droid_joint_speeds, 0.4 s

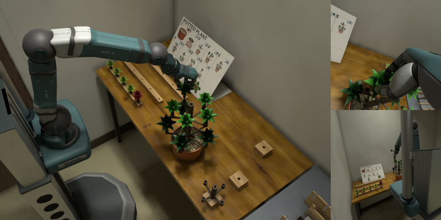R joints 15 2 110 30 8, 559 -109 1113, 3 8 -100, 93 -36 0, 12, tips 15 28 124, 15 64 125, 7 45 62. Torso joints 598. Base. Camera 104 -806 1976, 29 56 -77, 88 -47 0

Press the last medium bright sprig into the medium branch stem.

[-0.01, -0.01, 0.10, -0.17, 0.03, 1.00, 0.000, 0.000, 0.000, 0.000, 0.000, 0.000, 0.000, 0.000, 0.000, 0.000, 0.000, 0.000, 0.000]
